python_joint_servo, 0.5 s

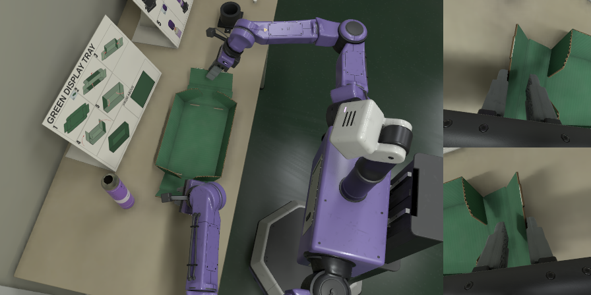R joints 134 91 51 110 74 74 -1, 524 -410 81, 49 22 -84, 4 -97 -23, 28. L joints 97 41 88 121 41 88 64, 502 55 81, 51 -18 -84, 5 -97 23, 28. Torso joints 612. Base. Camera 266 368 1225, 12 -40 -91, -97 -24 -3
right.servo_j([2.331, 1.585, 0.899, 1.913, 1.286, 1.284, -0.014])
right.gripper.move(0.028)
left.servo_j([1.697, 0.721, 1.536, 2.105, 0.723, 1.537, 1.117])
left.gripper.move(0.028)
torso.move(0.612)
base.move(0.000, 0.000, 0.000)

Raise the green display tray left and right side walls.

right.servo_j([2.362, 1.395, 0.935, 2.090, 1.169, 1.337, 0.317])
right.gripper.move(0.041)
left.servo_j([1.809, 0.329, 1.538, 1.819, 0.762, 1.700, 1.095])
left.gripper.move(0.040)
